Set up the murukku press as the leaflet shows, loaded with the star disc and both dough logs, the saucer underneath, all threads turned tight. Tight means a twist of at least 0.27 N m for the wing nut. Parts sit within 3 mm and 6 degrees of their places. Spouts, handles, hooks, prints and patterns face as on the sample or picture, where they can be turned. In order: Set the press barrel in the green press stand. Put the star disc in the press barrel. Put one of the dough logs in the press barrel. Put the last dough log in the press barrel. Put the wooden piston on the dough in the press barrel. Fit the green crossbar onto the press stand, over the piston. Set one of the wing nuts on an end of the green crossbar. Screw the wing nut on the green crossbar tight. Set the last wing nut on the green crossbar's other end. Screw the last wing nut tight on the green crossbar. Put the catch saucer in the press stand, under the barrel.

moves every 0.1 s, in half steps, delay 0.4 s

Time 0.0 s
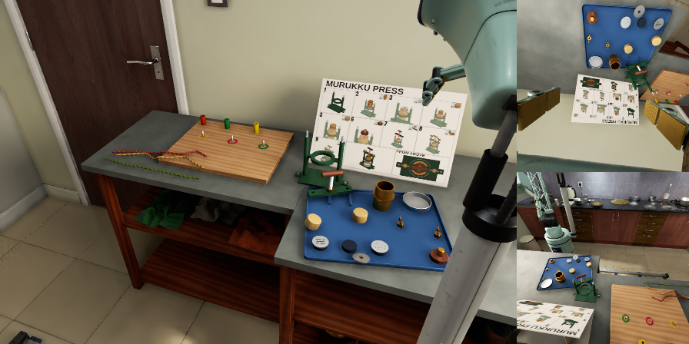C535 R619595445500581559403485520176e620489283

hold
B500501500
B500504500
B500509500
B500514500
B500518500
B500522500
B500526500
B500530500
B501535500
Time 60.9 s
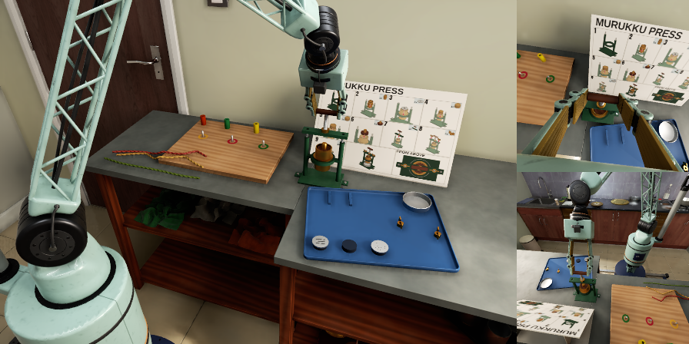C535 R554631524518585550594500466069e445501440

R499510498
R500506500
hold
R500502500500500500513
hold
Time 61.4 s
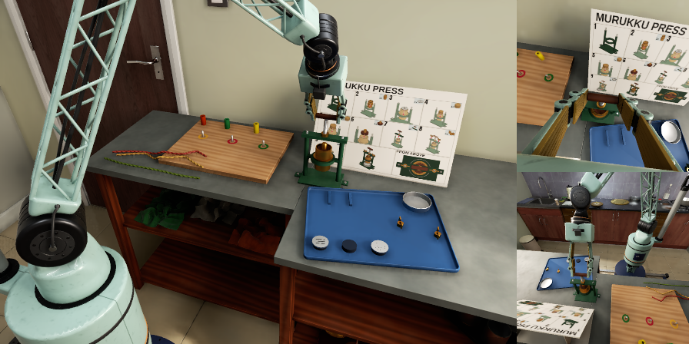C535 R554636523518585550594500466069e447502441

hold
hold
hold
hold
R497486492500502500500
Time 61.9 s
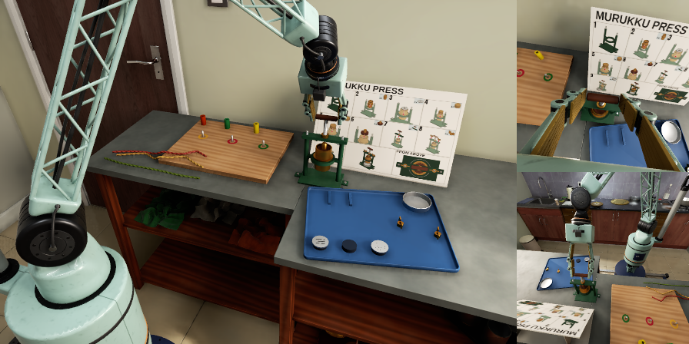C535 R554636524518585550594500466082e447502441

R496472480498504501500
R496470451492518503500
R502486425486532503465
R505514414485542501500
R509542415487546498500
R517560418488548496500
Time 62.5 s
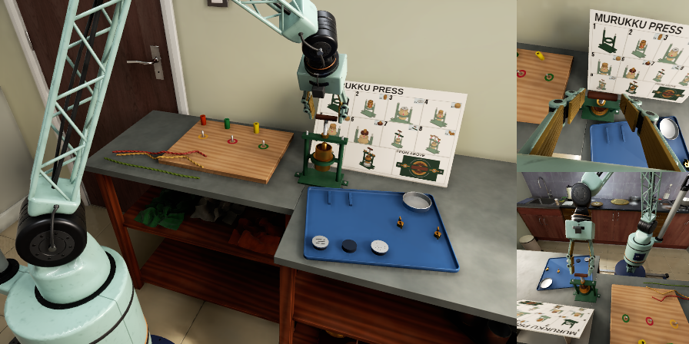C535 R553632519520586547592500461082e443500439

R524564420491548492500
R533566423498546488500
R543570427507544483500
R552568430511542477500
R560568433514540474500
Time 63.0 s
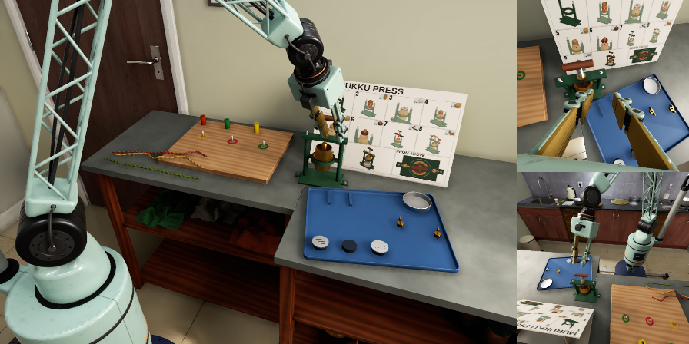C535 R556642497537588529569494428047e437497436

R566568438517538475500
R576570430517536475500
R581566439514538478500
R583562451508538485500
R588560454504540492500
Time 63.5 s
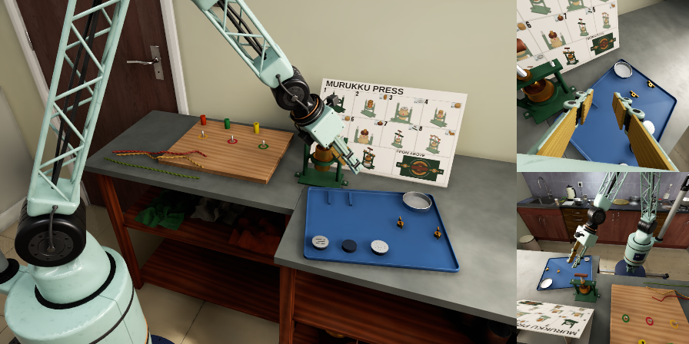C535 R570659481561576521538495408047e449502437

R589562457501540496500
R579558465499536496500
R562552471497530499500
R544540479497522499500
R527530487497514499500
